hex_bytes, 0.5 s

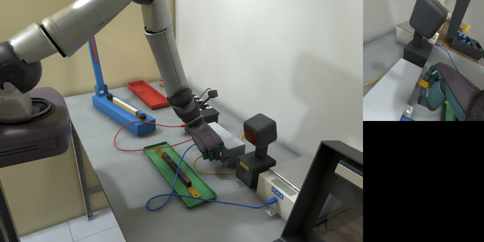R 116 551 813, 26 95 17, 50 2 -87, 11, tips 15 29 106, 18 66 108, 6 45 62, -10 44 56, -22 42 51. Base. Camera 583, 0 46 89, 100 0 0

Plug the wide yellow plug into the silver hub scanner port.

75881A7D97AF81E842DFF81C7F28008008007F48007F388E8047D385D8037E6861800800800
